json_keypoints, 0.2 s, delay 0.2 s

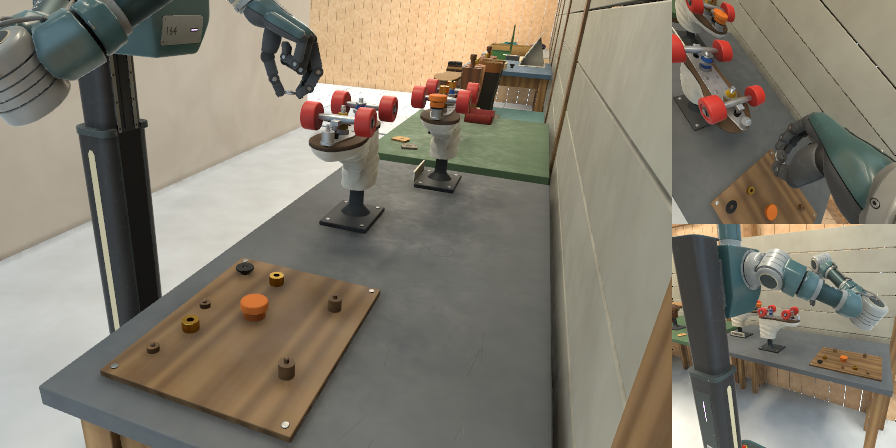R 451 -172 1073, 1 1 -100, 91 42 2, 16, tips 15 30 124, 23 61 125, 6 62 125, -10 43 56, -22 42 51. Base. Camera 815 -921 1199, -32 86 -40, 93 36 5
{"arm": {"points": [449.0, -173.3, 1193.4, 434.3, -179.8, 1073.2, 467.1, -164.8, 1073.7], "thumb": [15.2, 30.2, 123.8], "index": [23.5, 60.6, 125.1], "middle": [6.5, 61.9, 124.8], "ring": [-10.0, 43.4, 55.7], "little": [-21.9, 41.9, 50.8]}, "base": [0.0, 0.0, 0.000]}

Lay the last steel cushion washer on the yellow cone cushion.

{"arm": {"points": [462.5, -71.7, 1198.2, 457.8, -73.2, 1077.8, 476.9, -64.5, 1078.8], "thumb": [15.9, 38.0, 121.8], "index": [22.8, 56.5, 123.9], "middle": [5.9, 57.3, 123.1], "ring": [-10.4, 42.9, 55.7], "little": [-21.1, 41.0, 51.6]}, "base": [0.0, -0.1, 0.000]}
